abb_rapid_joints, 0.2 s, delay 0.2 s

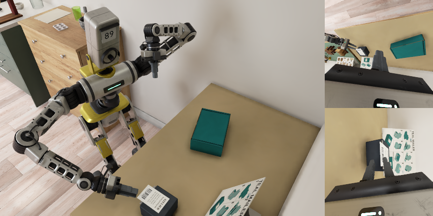R joints 101 58 -132 96 -123 -18 122, 567 -198 78, 66 69 -31, 21 22 95, 24. L joints 151 59 -87 127 -47 92 66, 257 156 353, 36 -24 -90, 23 96 -16, 0. Torso joints 302. Base. Camera 1107 -425 1082, -60 43 -68, 61 79 -3
T_ROB_R: MoveAbsJ [101.3,57.7,-131.8,96.3,-123.5,-17.5,121.9], vmax, fine, tool0;
T_ROB_R: g_MoveTo 23.7;
T_ROB_L: MoveAbsJ [151.2,58.8,-87.3,127.3,-47.0,91.8,66.4], vmax, fine, tool0;
T_ROB_L: g_MoveTo 0.0;
Set_torso [302.5];
Set_base [0.0,0.0,0.0];

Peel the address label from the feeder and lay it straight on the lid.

T_ROB_R: MoveAbsJ [98.7,53.5,-128.5,93.1,-120.7,-16.2,120.8], vmax, fine, tool0;
T_ROB_R: g_MoveTo 23.0;
T_ROB_L: g_MoveTo 0.1;
Set_base [0.2,0.1,0.0];
